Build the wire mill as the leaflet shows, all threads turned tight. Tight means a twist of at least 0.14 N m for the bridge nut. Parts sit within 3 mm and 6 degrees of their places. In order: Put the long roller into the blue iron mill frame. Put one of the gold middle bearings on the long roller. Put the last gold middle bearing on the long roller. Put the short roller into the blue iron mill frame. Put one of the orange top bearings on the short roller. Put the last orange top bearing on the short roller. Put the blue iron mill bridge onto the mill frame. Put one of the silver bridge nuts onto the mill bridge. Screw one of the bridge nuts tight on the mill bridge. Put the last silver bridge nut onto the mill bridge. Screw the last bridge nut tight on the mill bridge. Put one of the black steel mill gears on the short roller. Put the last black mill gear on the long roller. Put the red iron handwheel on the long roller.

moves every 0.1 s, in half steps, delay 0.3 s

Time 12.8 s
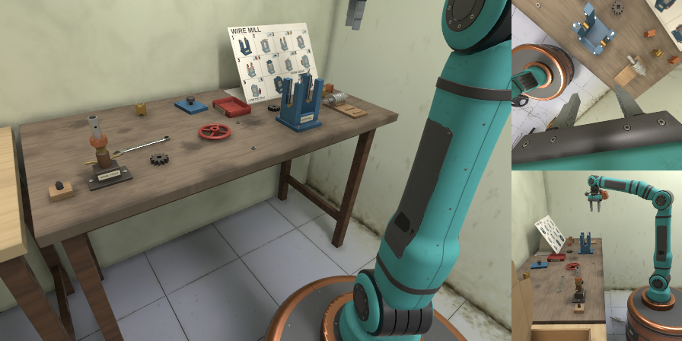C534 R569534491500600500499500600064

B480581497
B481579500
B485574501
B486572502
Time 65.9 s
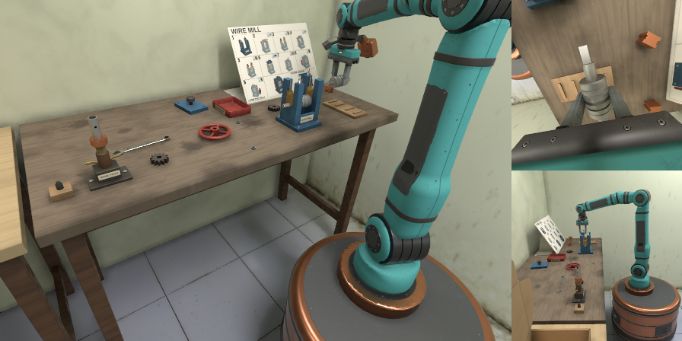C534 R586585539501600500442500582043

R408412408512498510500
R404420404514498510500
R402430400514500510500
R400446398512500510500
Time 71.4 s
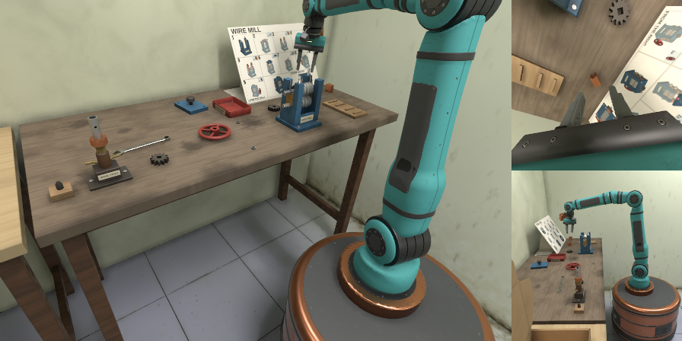C534 R556588556498599510401496515045

R502540502
R502520498
hold
hold
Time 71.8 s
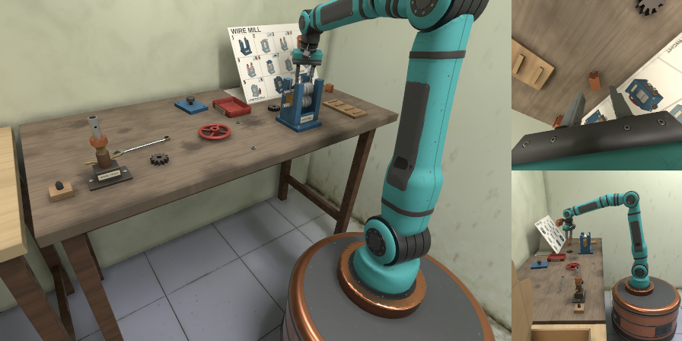C534 R556599558500599512400500499045

hold
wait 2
R502518500
R504538502
R504552502500502500500
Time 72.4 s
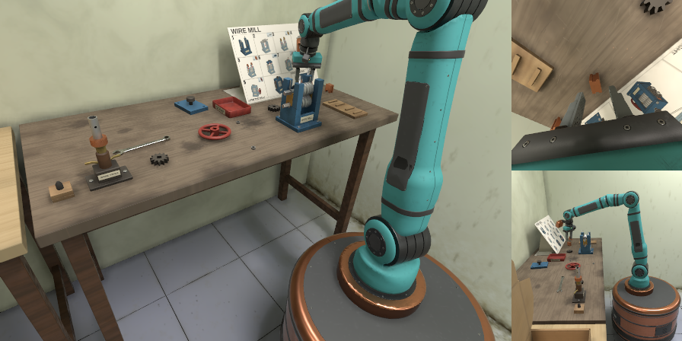C534 R556600558500599512400500499045

R504550502
R502532500
hold
hold
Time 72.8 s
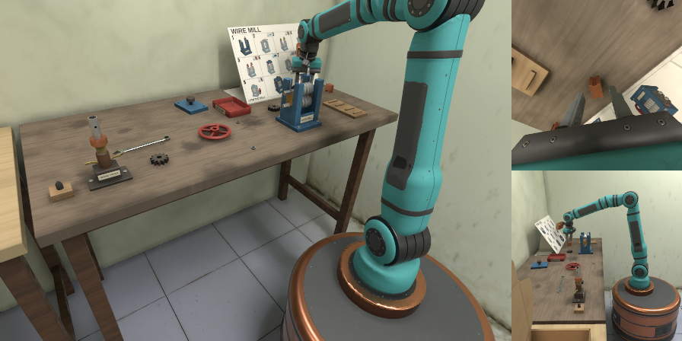C534 R557607559500599512400500500045

R500498498500500502460
R500498498500500502460
R500498498500500500460
hold
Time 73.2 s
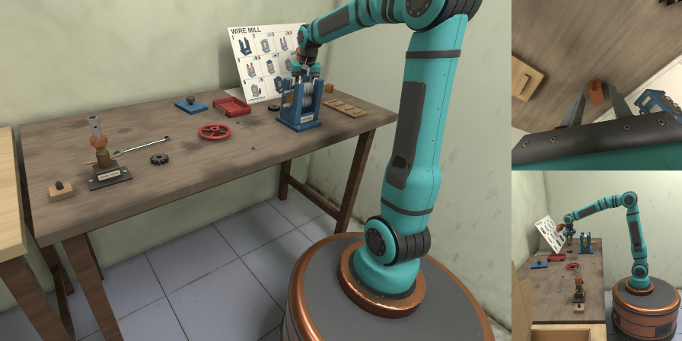C534 R557609559500599512400500500041

hold
hold
R502472496500496500500
R502442492500494500500
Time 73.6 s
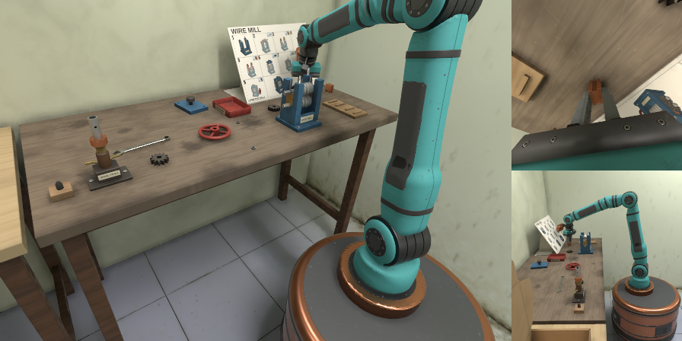C534 R557609559500599512400500500020

R501408476500486500500
R499386456500480500500
R499376434500472502500
R498372418500470502500
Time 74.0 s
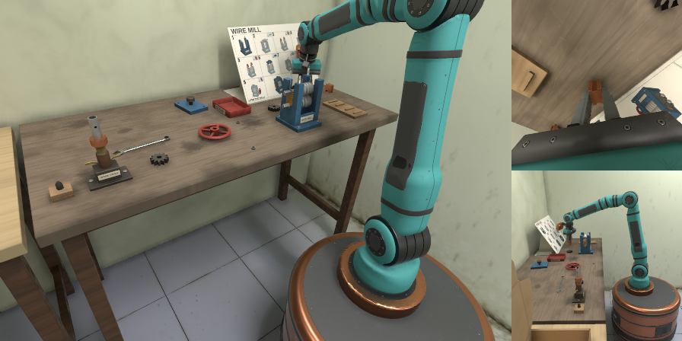C534 R557603558500599512400500497020

R498376406500468500500
R498380398500468500500
R498384392500468500500
R498388388498468500500
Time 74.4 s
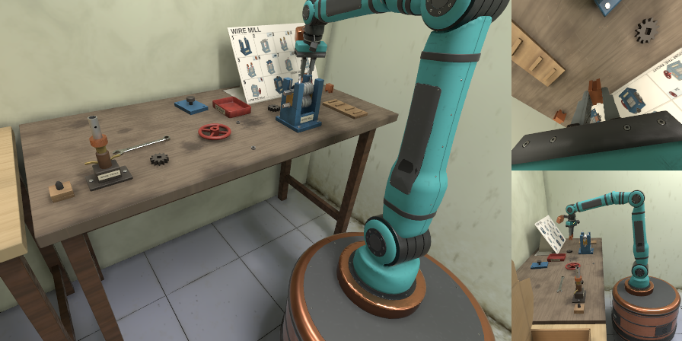C534 R556583546498599512402500481020

R498392384498468500500
R497402380498468500500
R497426376500470500500
R497456378500472500500
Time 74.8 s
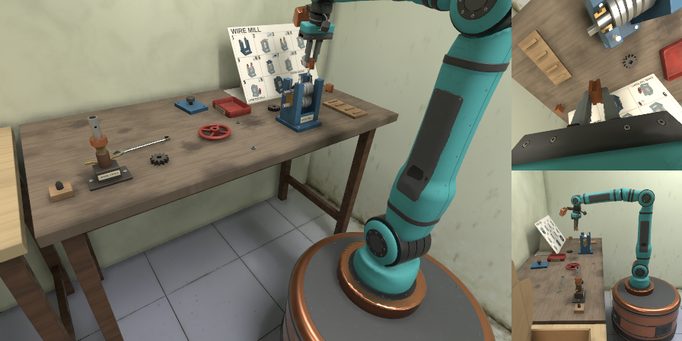C534 R556565529496599511407500464020

R498504402500474500500
R497542432498478500500
R499564464498484500500
R500562484498490502500
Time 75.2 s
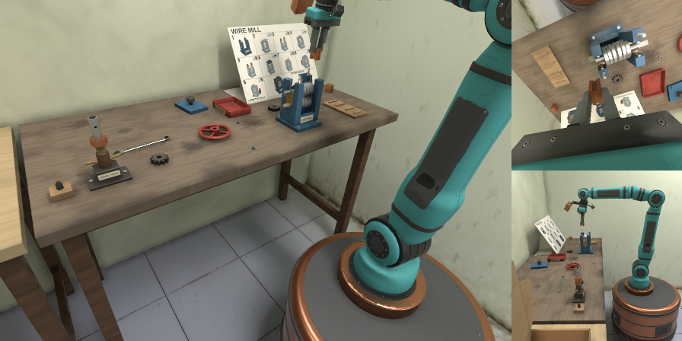C534 R556556510494599511414501449020

R502540492
hold
hold
R500498498
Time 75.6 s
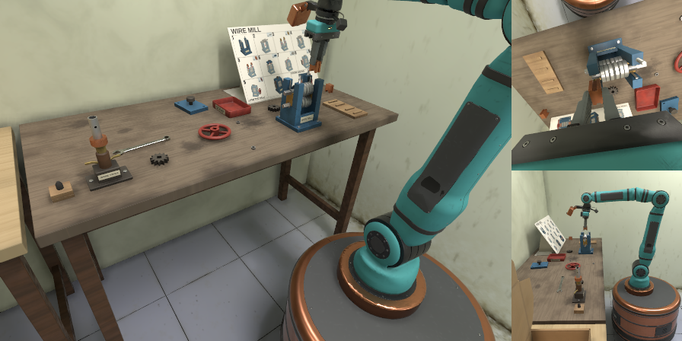C534 R555566506493599509418500443020

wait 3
R500500498500500498500
R500506498
R500516498
R500526498
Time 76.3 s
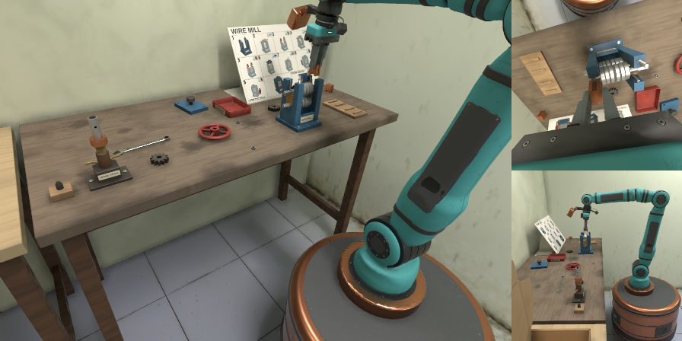C534 R555567506493599509418500443020

R502532498
R502536498
R502540498
R500538498
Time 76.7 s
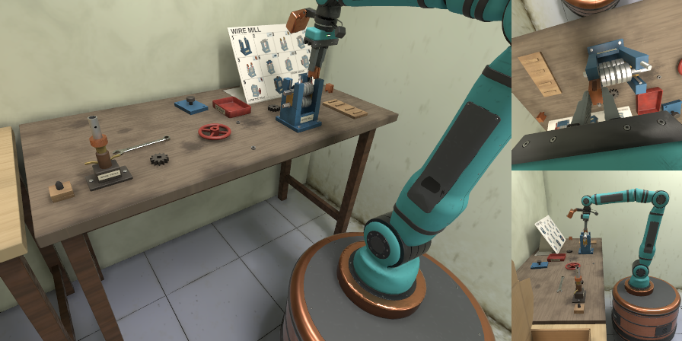C534 R555571506494599509418500443020

R500528498
hold
hold
hold
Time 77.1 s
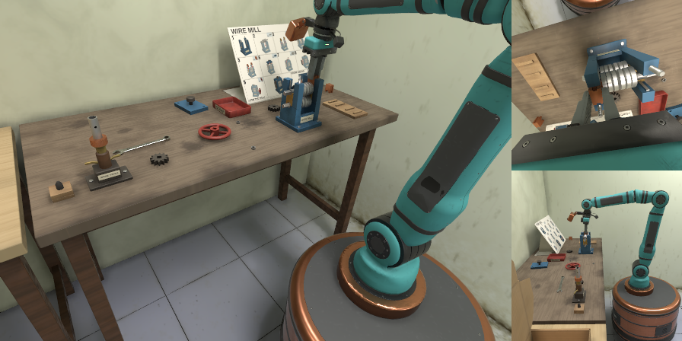C534 R555578506494599509418500443020

R500498498500500500510
R500498498500500500507
hold
hold
hold
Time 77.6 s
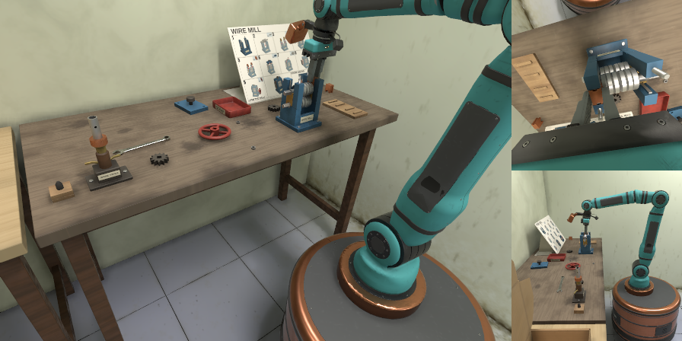C534 R555578506494599509418500442029

hold
R502470498500506500500
R504438500500516500500
R514402500500542500500
R528388501498570500517
R560410503498590500500
